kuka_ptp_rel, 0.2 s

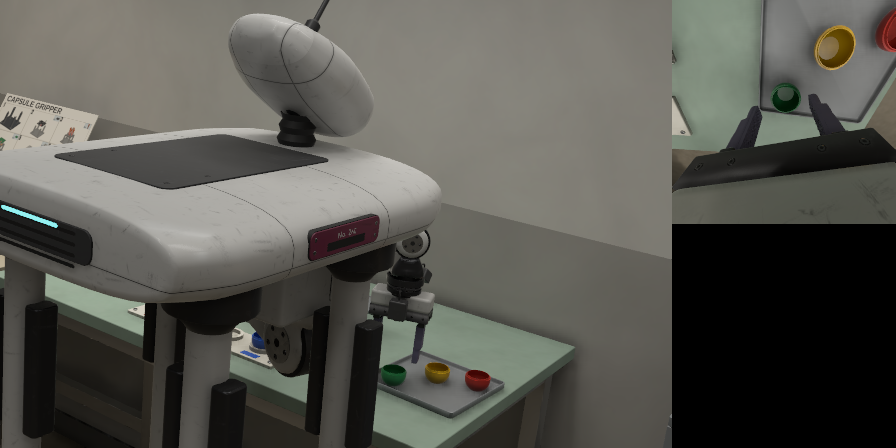R joints -74 106 85 127 74 84 108, 610 53 927, -1 1 -100, 32 -95 -1, 66. Torso joints 594. Base. Camera -848 -763 1610, 80 54 -26, 58 -81 10

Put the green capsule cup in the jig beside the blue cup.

PTP_REL {A1 0.49, A2 -0.19, A3 0.81, A4 0.43, A5 1.17, A6 -0.59, A7 -0.41}
